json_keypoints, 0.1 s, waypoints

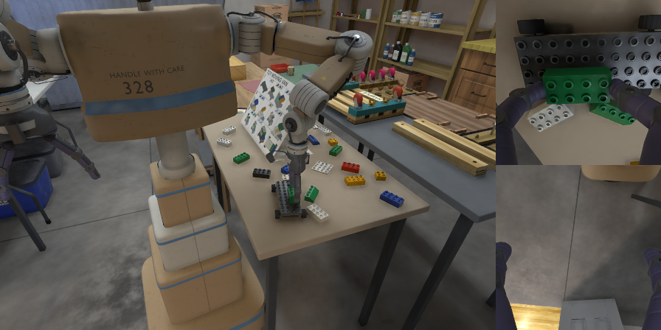R 318 -260 307, 0 0 -100, 0 100 0, 126, tips 0 -74 146, 0 74 147. L 275 306 62, 1 0 -100, -92 38 -1, 57, tips 0 36 146, 0 -37 146. Base. Camera 851 -81 604, -78 32 -54, 40 92 -3
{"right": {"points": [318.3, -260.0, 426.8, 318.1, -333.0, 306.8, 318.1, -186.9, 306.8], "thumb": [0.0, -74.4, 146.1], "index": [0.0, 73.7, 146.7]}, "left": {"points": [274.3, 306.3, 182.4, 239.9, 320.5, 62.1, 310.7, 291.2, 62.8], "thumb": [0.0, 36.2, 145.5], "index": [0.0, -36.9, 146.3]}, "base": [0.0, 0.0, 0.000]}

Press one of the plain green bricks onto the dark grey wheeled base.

{"right": {"points": [318.6, -260.6, 426.5, 318.5, -333.6, 306.5, 318.5, -187.5, 306.6]}, "left": {"points": [275.1, 306.0, 176.2, 246.3, 318.6, 56.2, 304.2, 293.9, 56.2], "thumb": [0.0, 5.7, 135.9], "index": [0.0, 9.0, 128.5]}}
